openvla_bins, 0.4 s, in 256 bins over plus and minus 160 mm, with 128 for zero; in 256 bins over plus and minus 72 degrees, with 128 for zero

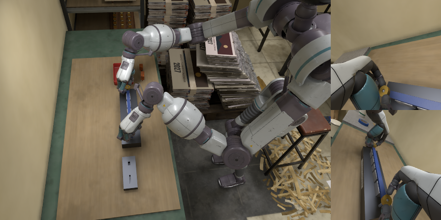R -203 -115 1378, -7 61 79, -42 70 -58, 14, tips 24 34 133, 26 84 135, 9 54 93. L -159 116 1209, -8 60 80, 67 -56 49, 12, tips 24 -34 133, 26 -79 134, 9 -54 92. Camera 1126, 6 -60 -80

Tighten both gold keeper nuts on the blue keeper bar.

128 127 129 125 163 173 0 130 141 123 130 117 124 128 128 124 127 128 128 124 163 174 0 129 120 125 129 136 125 128 128 124
